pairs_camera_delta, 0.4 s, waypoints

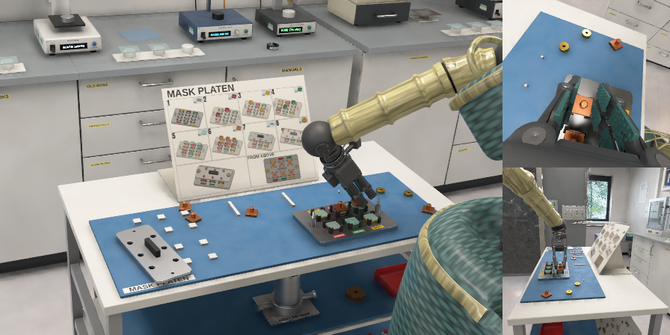R 284 66 1849, 53 58 62, 44 44 -78, 29. Camera 963, 6 -89 -46

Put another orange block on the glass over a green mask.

position x=-1 y=+5 z=+3 rotation rx=+0.2 ry=+0.0 rz=+0.0 grip=+10
